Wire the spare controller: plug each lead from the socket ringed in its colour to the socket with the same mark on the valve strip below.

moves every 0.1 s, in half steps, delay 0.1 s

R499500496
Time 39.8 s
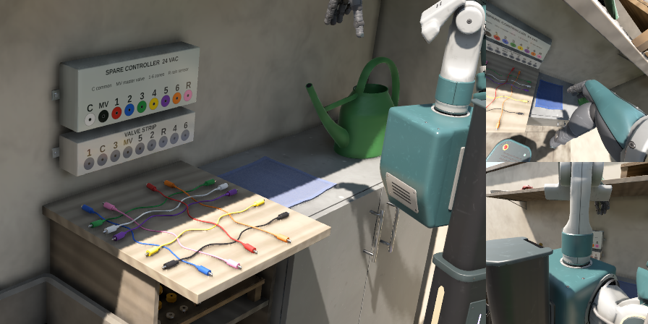C523 R561597683499600499454500589096t515488623i521606624m504606625r487607622l472604602e643570702

B500502501
B498508504
B496516508
B494524511
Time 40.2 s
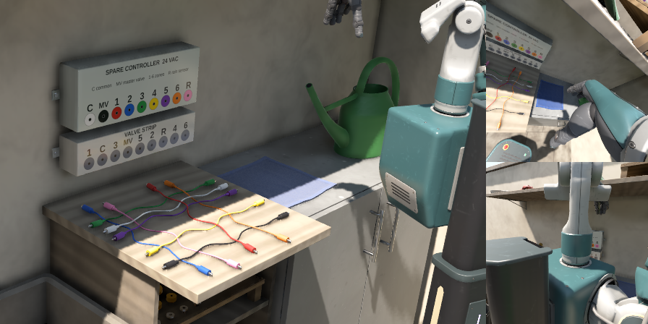C523 R560597682499600499454501589096t515488623i521606624m504606625r487607622l472604602e642570701

B492532515
B491539518
B489545521
B488550523
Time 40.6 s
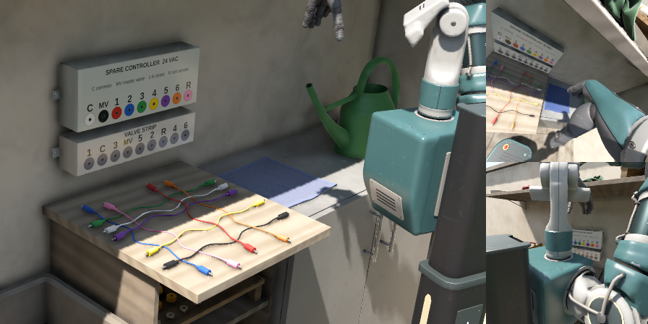C523 R546597668499600499450500586096t515488623i521606624m504606625r487607622l472604602e628570693

R500500498 B486555526
B485559528
B484562530
B483564530
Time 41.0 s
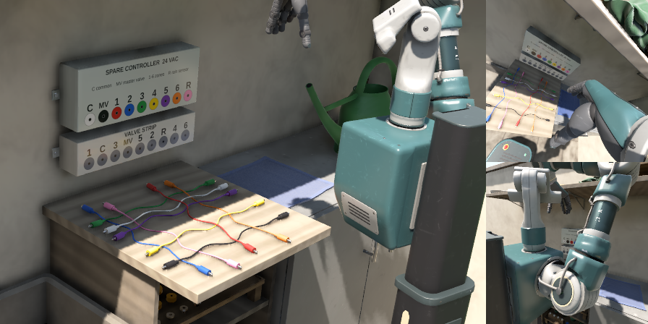C523 R526597646499600499443500582096t515488623i521606624m504606625r487607622l472604602e607570677

B483565531
B484565530
B484563530
B484561529
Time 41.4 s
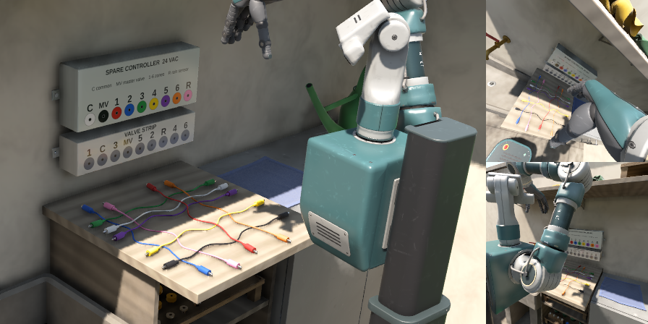C523 R504597617500600499436500577096t515488623i521606624m504606625r487607622l472604602e582570656

B485559528
B486556526
B487551524
B489545522
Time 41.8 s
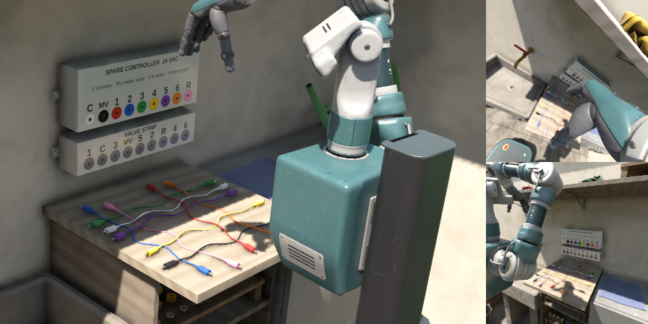C523 R487597589500600499430500571096t515488623i521606624m504606625r487607622l472604602e561570635

B491538519
B492531515
B494524511
B496517508
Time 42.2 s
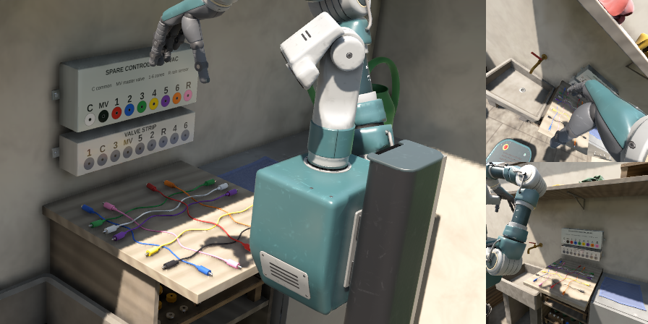C523 R477598572500600499426500567096t515488623i521606624m504606625r487607622l472604602e548571620

B498509504
hold
hold
hold
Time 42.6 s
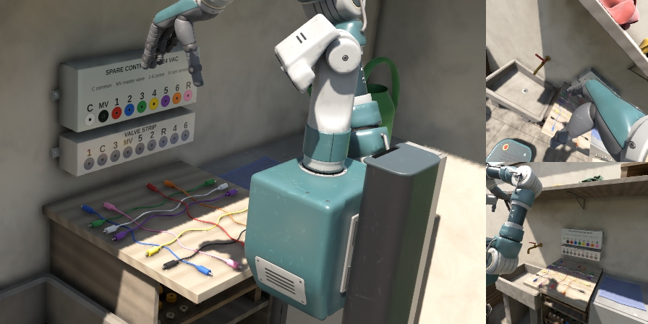C523 R475597568500600499425500566096t515488623i521606624m504606625r487607622l472604602e545571615

hold
hold
hold
Ri499500500m500493500r500499500
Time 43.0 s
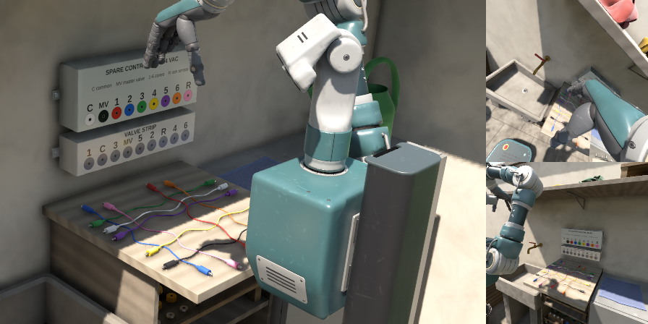C523 R476597568500600499425500566096t515488623i521606624m504606625r487607622l472604602e545571616

Ri497500500m500467494r500480501l501492504
Ri495500500m501445473r501448487l503463506
Rm502451457r502438457l507439486
Ri497500500m502474462r502460448l506448460
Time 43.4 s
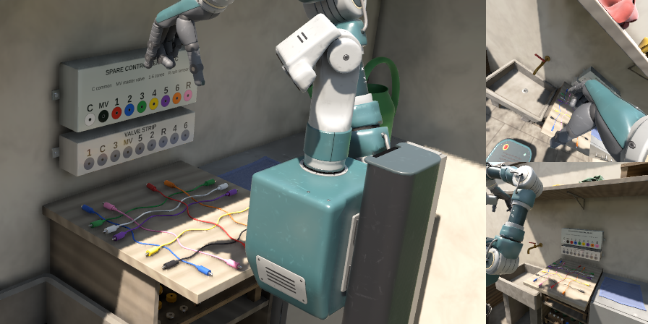C523 R476597568500600499425500566079t515488623i517605624m505558608r488565615l474577609e545571616

Rm501493480r502488463l504475456
Rm500498493r501499488l500497472
Rm500500495r500500498l500500492
Rm500500496r500500498l501500498
